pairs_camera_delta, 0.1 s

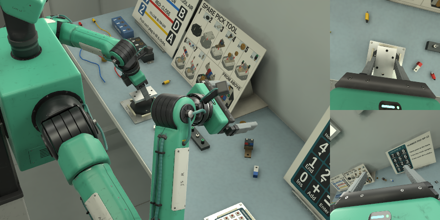R 169 -10 1204, 73 -6 68, 47 78 -42, 110. L -82 -67 1917, 30 62 72, 48 56 -68, 55. Base. Camera 2125, -2 -77 -64

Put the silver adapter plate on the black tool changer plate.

R: position x=+0 y=+0 z=+0 rotation rx=+0.0 ry=+0.0 rz=-0.1 | L: position x=+1 y=+3 z=-3 rotation rx=+0.1 ry=+0.5 rz=+0.7 grip=-12 | base forward=+0 left=+0 turn_left=+0.0
